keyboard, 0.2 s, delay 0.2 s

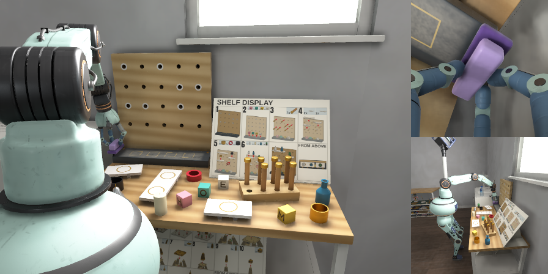R -392 425 1154, 8 98 16, -99 5 15, 22, tips 0 -26 146, 11 11 142, -11 11 142. Base. Camera 502, -1 33 94, 100 2 0

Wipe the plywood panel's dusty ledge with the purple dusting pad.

> d1 f5 x15 index 1 1 1 middle 0 1 1
